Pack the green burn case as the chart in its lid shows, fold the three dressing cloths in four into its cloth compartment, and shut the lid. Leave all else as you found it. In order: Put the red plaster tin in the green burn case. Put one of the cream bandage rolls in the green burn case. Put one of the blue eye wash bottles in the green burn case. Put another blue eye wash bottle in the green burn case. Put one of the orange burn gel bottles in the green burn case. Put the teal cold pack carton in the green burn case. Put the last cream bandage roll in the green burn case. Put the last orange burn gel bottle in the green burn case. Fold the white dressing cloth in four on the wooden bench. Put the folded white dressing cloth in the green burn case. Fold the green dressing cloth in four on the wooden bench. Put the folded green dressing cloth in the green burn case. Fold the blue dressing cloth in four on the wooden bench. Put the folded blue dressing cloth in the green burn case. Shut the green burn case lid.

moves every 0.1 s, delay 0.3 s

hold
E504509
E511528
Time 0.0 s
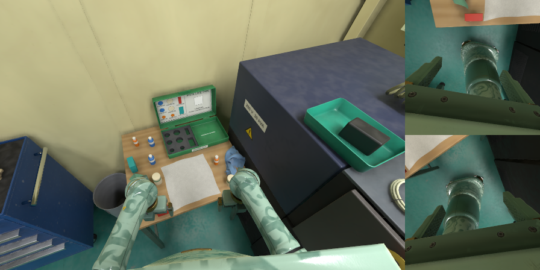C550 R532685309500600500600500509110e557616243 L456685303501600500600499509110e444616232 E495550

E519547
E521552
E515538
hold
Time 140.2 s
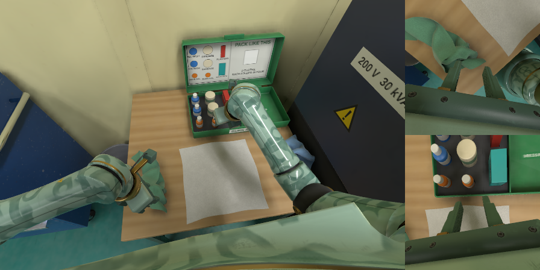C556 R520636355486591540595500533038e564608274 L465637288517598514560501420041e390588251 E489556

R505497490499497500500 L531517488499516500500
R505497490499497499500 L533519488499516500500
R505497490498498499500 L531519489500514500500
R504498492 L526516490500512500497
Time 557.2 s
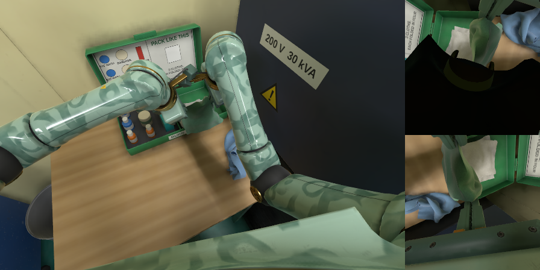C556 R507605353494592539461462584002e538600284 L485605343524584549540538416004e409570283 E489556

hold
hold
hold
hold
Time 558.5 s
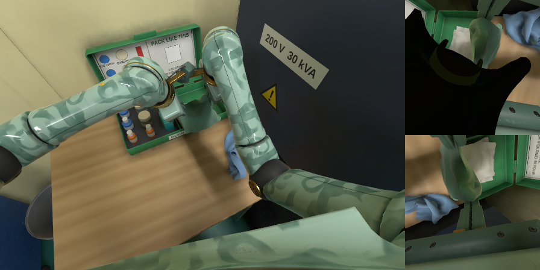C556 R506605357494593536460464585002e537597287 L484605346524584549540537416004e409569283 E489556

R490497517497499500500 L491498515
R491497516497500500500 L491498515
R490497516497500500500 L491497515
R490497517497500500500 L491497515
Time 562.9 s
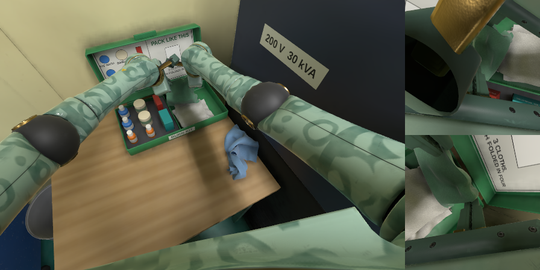C556 R489627403488581557490442581002e530566310 L467622393517575564534557425004e433567291 E489556

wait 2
R501499499 L501499499
R502499497499500500500 L502500497
R503500495499499499500 L502500495
R503500493499499498500 L503500493499500499500
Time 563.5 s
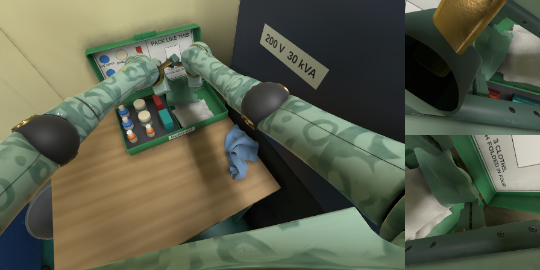C556 R489627403488582557490442581002e530566310 L467622393517575564534557425004e433567291 E489556

R503500491498498497500 L504501491498499499500
R504500490498497497500 L504501490498499499500
R505500490498497497500 L505501489498499499500
R505500490498498497500 L505501490498500499500
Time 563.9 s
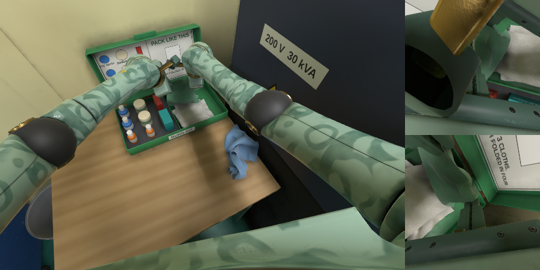C556 R490627401489583555488444582002e532570309 L468622391517575564534556425004e431568290 E489556

R505500490498498497500 L505502490498500498500
R505501490498498497500 L505502490
R505501490498497497500 L505502490499499499500
R504502490498497497500 L504503490498499499500
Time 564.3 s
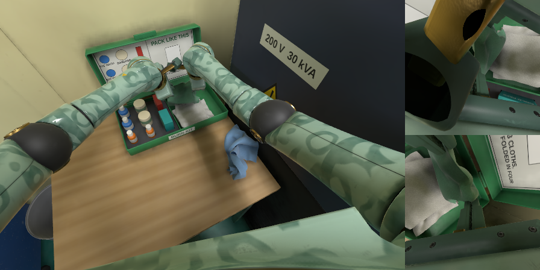C556 R492627397490585552483447583002e536575308 L470623387518577562536553423004e428570289 E489556

R504503491498498497500 L504504491498499499500
R505503491498498497500 L504505491
R505503491498498497500 L505505491499499499500
R504503491498498498500 L505505491
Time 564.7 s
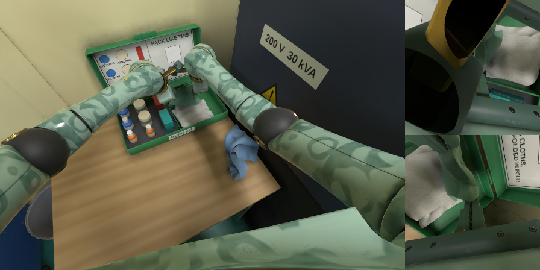C556 R494629393492587549477451584002e538579306 L472625383519578560538551423004e426572287 E489556

R503503491498498498500 L504504492499500499500
R503502493498499498500 L503503493499500500500
R502502495499499498500 L502503494
R502501496 L501502496499500500500
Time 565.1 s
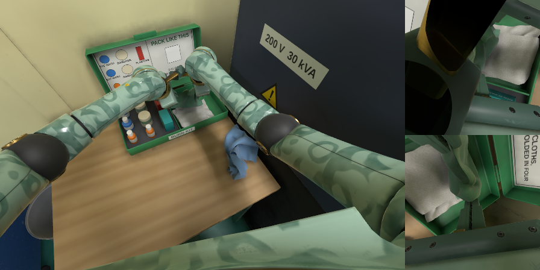C556 R496630389494588547473454584002e540582304 L474627379519578559539549422004e425575286 E489556

hold
hold
hold
hold
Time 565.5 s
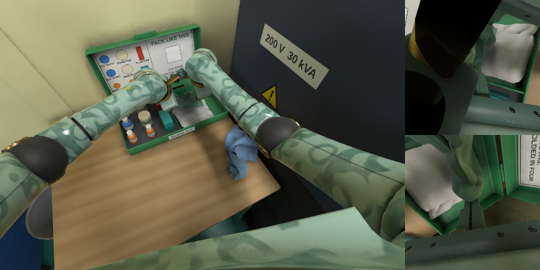C556 R497631388495589546471455584002e541583303 L474628378519579558539548422004e424575285 E489556

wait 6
R500501499 L501500498
R501502498499499499500 L501501497500499499500
R502503495498498498500 L502503496
R502503494498498498500 L502505495500498499500
R503505493497498498500 L504506493
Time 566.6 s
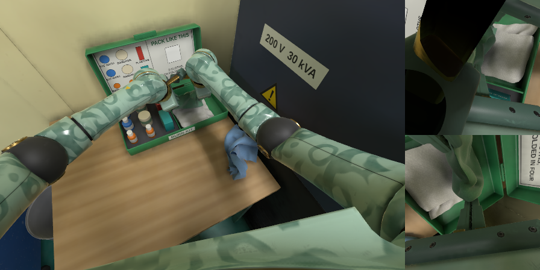C556 R497631388495589545471455585002e541583303 L475628377519579558539548422004e424575285 E489556

R504506492497497497500 L504507492500498500500e498503498
R505507491497497497500 L504507492499498500500
R505507491497497497500 L504507492499498499500
R504506492496498497500 L504507491499499499500
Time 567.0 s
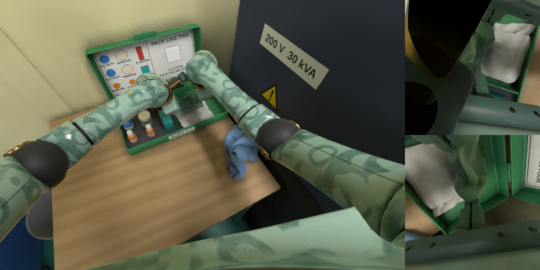C556 R498633385496591542467459585002e541584303 L476630375519579558542547423004e424577284 E489556

R504506492496499498500 L503508491
R503507492496499498500 L503508492499500500500
R504508492496500498500 L504508492498500500500
R503508492496501499500 L504508492498500501500
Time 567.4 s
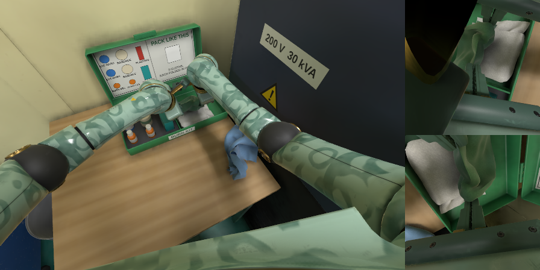C556 R500636382499593537462465586002e541585302 L477633372518579558544546423004e424579283 E489556

R503508492496501499500 L504509492498501501500
R504508492495501499500 L504509492498502501500
R504507492495502499500 L504508492497502501500
R503506493496502499500 L503507493498502502500
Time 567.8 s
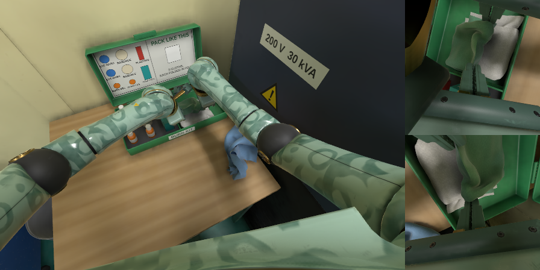C556 R501640378501595532462471588002e541586301 L479638368517581556543544422004e424581282 E489556

R502506494497501499500 L503507494498501502500
R501504496498500499500 L502505496
R501502497 L501503497499500500500
R501500498499500500500
